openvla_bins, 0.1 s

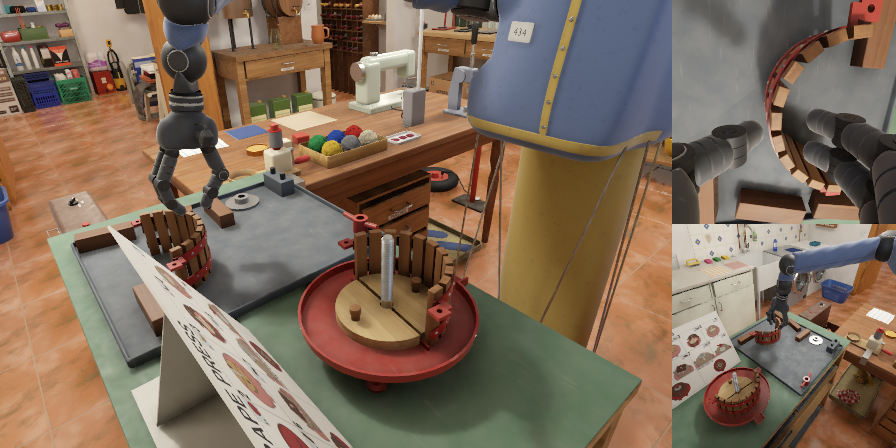R -286 -46 875, -8 91 40, -79 19 -59, 36, tips 0 -30 177, 15 28 178, -15 28 178. Base. Camera 520, -4 -87 -49

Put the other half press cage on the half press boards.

129 134 130 128 128 128 61 128 128 128 128 128 128 128 128 128 128 128 128
